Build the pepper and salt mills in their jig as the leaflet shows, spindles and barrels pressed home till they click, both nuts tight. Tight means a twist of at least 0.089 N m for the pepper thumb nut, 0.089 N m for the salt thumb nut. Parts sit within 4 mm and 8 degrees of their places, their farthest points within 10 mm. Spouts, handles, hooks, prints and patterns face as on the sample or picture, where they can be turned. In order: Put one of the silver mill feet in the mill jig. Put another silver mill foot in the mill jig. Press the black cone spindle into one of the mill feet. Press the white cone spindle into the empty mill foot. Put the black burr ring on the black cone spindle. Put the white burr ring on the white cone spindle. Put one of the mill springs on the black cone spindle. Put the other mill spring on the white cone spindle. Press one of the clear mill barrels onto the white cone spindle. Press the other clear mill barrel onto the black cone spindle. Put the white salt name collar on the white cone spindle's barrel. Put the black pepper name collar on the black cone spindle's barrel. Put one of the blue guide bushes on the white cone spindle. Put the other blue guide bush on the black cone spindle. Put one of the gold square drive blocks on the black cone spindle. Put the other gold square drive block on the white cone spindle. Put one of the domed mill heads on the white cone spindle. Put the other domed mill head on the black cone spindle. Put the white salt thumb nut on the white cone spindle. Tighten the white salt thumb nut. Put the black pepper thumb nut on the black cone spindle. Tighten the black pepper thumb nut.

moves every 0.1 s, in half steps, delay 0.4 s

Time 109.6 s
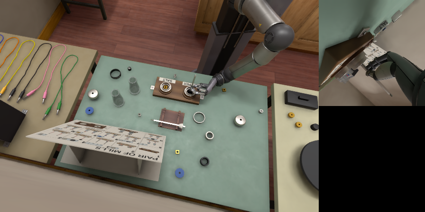C567 R546706366402508518482505402000t508533604i518546605m506545606r491536547e608627373

Rt502490500i500511500m500510499r500499504
Rt503491500i500508500r501498505
Rt503494500i500505500r501498505
Rt503498500m500502500r500499505
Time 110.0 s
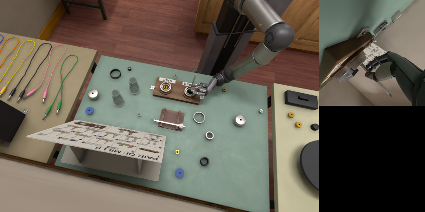C567 R546706366402508518482505402006t508530604i520549605m506548607r491536547e609627373

hold
hold
hold
R524496497501500498500
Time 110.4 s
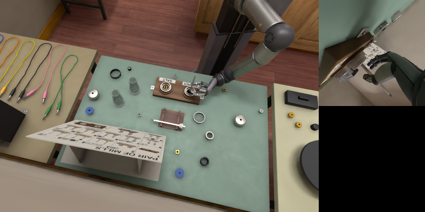C567 R546706366402508518482505402023t511522604i520557605m506557606r492533552e609627373

R547490489499500496500
R562478475495500482500
R560466460492502470500
R546460445489502459500
R530462436489502453500
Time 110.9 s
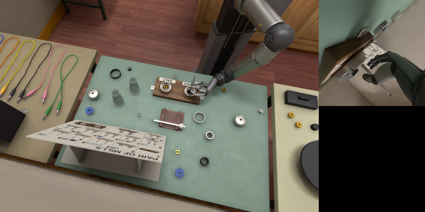C567 R546706366402508518482505402024t513521604i520557605m506557606r491533555e609627373

R510468432488502450500
R496476432488502450500
R480484435488502450500
R471490439488502450500
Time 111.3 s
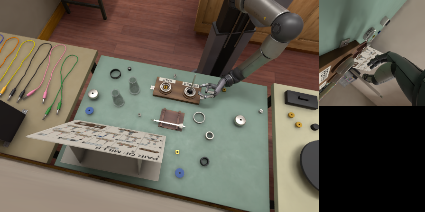C567 R556703361404521518482504402024t513521604i520557605m506557606r491533555e609616375

R462494445488502450500
R459498450488502450500
R453502454488502450500
R453504456488500450500
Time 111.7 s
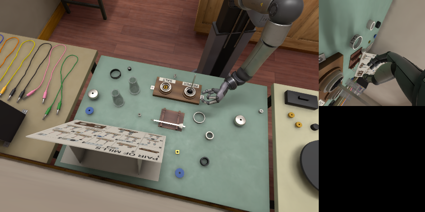C567 R556699350414548517482503402024t513521604i520557605m506557606r491533555e600603379

R447506461488502450500e383494535
R446508465488502450500
R443508466488502450500
R441510467488502450500
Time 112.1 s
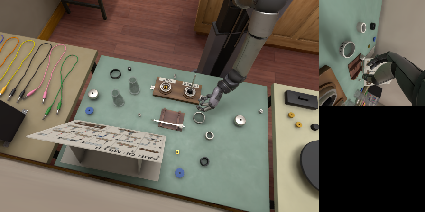C567 R550700341430570515481502402024t513521604i520557605m506557606r491533555e585597382

R438510469488502450500
R433512471488502450500
R431514473488502450500
R426514475488502450500
